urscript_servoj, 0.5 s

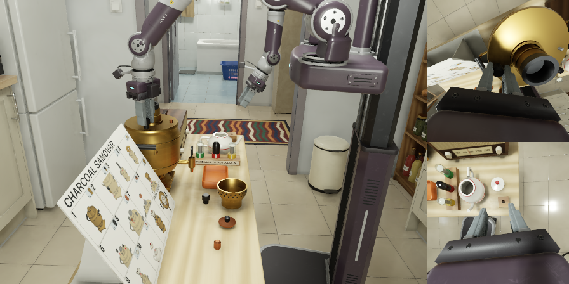R joints 31 6 96 77 126 29 3, 343 -258 185, 47 17 -87, 35 -94 0, 46. L joints 10 63 2 75 0 40 151, 556 274 257, 0 0 -100, -33 -94 0, 23. Torso joints 854. Base. Camera 122 1208 608, 21 -90 -38, -97 -24 2
servoj([0.5467, 0.0963, 1.6783, 1.3352, 2.2004, 0.5025, 0.0468]) # right
rq_move(131) # right
servoj([0.1698, 1.1006, 0.0300, 1.3064, -0.0029, 0.7051, 2.6342]) # left
rq_move(192) # left
set_torso([0.854])
set_base([0.000, 0.000, 0.0000])

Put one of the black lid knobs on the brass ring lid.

servoj([0.1707, 1.0985, 0.0422, 1.2954, 0.0004, 0.7065, 1.9535]) # left
rq_move(202) # left
